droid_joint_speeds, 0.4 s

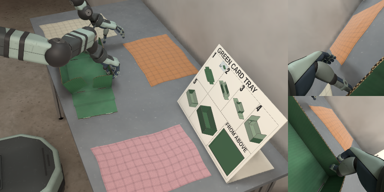R joints 77 26 81 85 50 36 -46, 561 -94 49, -6 -1 -100, 100 8 -6, 0, tips 13 33 103, 17 42 105, 4 42 105, -10 40 101. L joints 95 19 34 76 14 25 -32, 644 177 48, 17 0 -99, -98 4 -17, 81, tips 13 10 103, 18 -89 104, 3 -89 105, -11 -90 102. Torso joints 795. Base. Camera 317 -1219 982, 25 69 -68, 95 -32 2

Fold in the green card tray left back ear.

[0.00, 0.00, 0.00, 0.00, 0.01, 0.00, 0.00, 1.00, 0.000, 0.000, 0.000, 0.000, 0.000, 0.000, 0.000, 0.000, 0.000, 0.000, 0.000, 0.000, 0.01, 0.06, 0.01, 0.10, -0.03, 0.08, 0.00, 0.00, 0.000, 0.000, 0.000, 0.000, 0.000, 0.000, 0.000, 0.000, 0.000, 0.000, 0.000, 0.000, -0.001, 0.000, 0.000, 0.000]
